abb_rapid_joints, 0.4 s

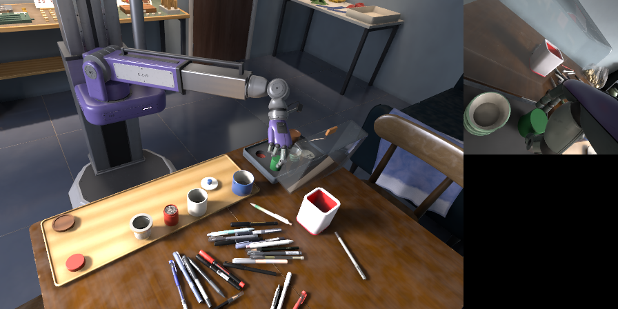R joints -36 97 218 -35 -78 59, 721 369 60, 1 -6 -100, 92 -38 3, 47, tips 15 17 122, 24 78 123, 6 78 123, -8 28 68, -17 30 60. Torso joints 429. Base. Camera 1216 -217 682, -61 47 -64, 54 84 10
MoveAbsJ [-36.2,96.6,217.5,-34.7,-78.4,59.1], vmax, fine, tool0;
g_MoveTo 46.6;
Set_thumb [15.0,16.7,121.8];
Set_index [23.5,78.2,123.4];
Set_middle [5.5,78.5,122.8];
Set_ring [-7.7,28.4,68.1];
Set_little [-17.2,30.3,59.6];
Set_torso [428.5];
Set_base [0.0,0.0,0.0];

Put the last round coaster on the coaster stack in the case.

MoveAbsJ [-34.8,98.7,211.7,-31.1,-78.5,57.9], vmax, fine, tool0;
g_MoveTo 51.8;
Set_thumb [15.0,13.2,121.8];
Set_index [23.6,82.1,122.4];
Set_middle [6.3,81.9,122.8];
Set_ring [-8.5,30.6,76.6];
Set_little [-17.4,31.9,67.1];
Set_base [-0.1,0.1,0.0];
